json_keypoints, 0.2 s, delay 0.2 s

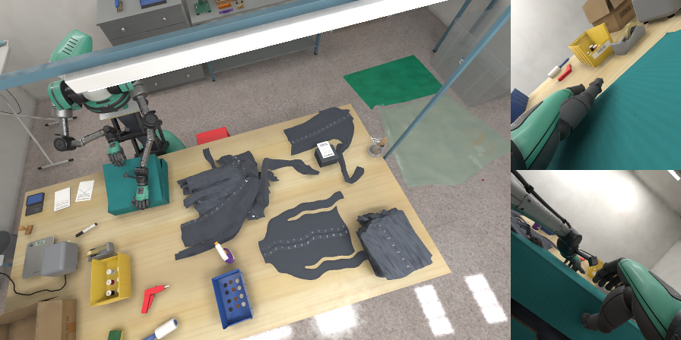R 494 38 177, 59 5 -81, 80 7 59, 56, tips 14 10 124, 21 80 125, 5 80 125, -12 81 122, -27 82 109. L 750 95 50, 18 -13 -98, -93 30 -21, 0, tips 64 -96 80, 23 -82 105, 5 -84 111, -13 -78 105, -32 -69 91. Base. Camera 1426 761 1450, -44 5 -90, 26 96 -8
{"right": {"points": [423.3, 32.2, 273.8, 463.9, 35.6, 154.7, 524.6, 41.0, 199.6], "thumb": [14.1, 9.6, 124.0], "index": [20.7, 80.1, 125.0], "middle": [4.5, 80.5, 125.2], "ring": [-12.2, 80.6, 121.6], "little": [-27.1, 82.4, 109.2]}, "left": {"points": [728.9, 110.3, 166.8, 740.8, 98.2, 47.6, 759.4, 92.2, 51.8], "thumb": [64.2, -95.5, 80.1], "index": [22.9, -81.5, 105.1], "middle": [5.0, -84.1, 110.7], "ring": [-13.5, -78.0, 105.3], "little": [-32.1, -68.9, 91.4]}, "base": [0.0, 0.0, 0.000]}

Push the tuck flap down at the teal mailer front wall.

{"right": {"points": [410.8, 31.1, 248.7, 473.8, 37.0, 142.5, 515.7, 40.6, 184.1], "thumb": [15.4, 17.8, 124.5], "index": [20.6, 80.0, 125.0], "middle": [4.3, 80.5, 125.1], "ring": [-12.1, 80.3, 121.7], "little": [-27.2, 82.5, 109.2]}, "left": {"points": [728.8, 109.9, 166.5, 740.8, 97.7, 47.3, 759.4, 91.6, 51.5], "thumb": [64.3, -95.4, 80.1], "index": [23.1, -78.4, 104.5], "ring": [-13.5, -77.9, 105.3], "little": [-31.6, -68.4, 90.9]}, "base": [0.2, -0.2, 0.000]}
